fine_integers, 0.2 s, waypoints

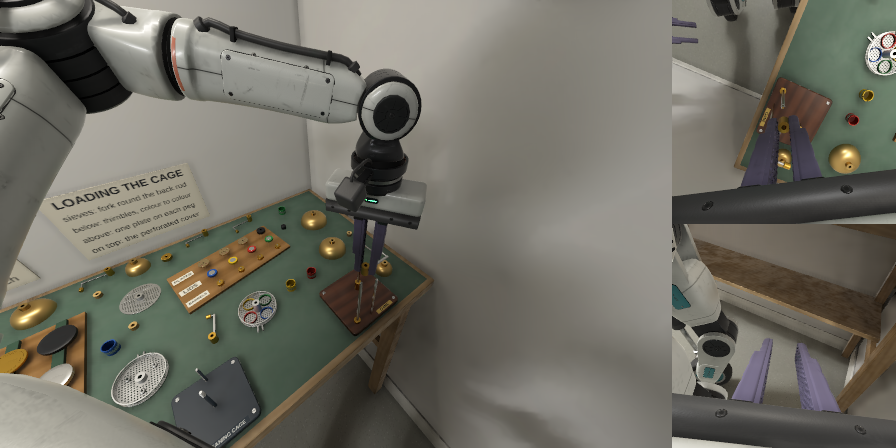R 243 -161 702, 13 88 -46, 99 -14 0, 30. L 430 82 1038, 1 0 -100, -3 100 0, 14. Base. Camera 150 31 1362, 72 28 -64, 36 -93 0
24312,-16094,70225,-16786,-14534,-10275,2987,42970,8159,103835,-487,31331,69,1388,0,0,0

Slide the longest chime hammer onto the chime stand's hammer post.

24320,-16088,70236,-16785,-14534,-10277,2988,41773,8235,103786,-967,31402,24,0,-14,-3,1
